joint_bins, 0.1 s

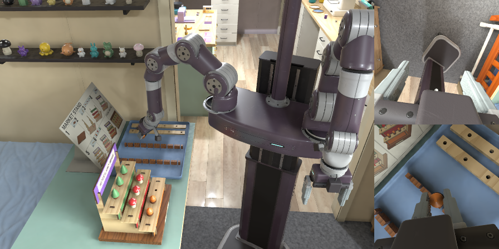R joints 89 51 53 73 15 -32 -1, 39 -626 80, -13 -55 -83, -97 22 0, 25. L joints 17 1 29 135 -1 16 10, 268 251 313, 0 1 -100, 43 -90 -1, 94. Torso joints 952. Base. Camera 999 246 1054, -69 -43 -59, -51 86 -4

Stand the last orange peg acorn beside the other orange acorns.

123 120 137 138 121 117 131 1 128 128 128 128 128 128 128 255 128 128 128 128
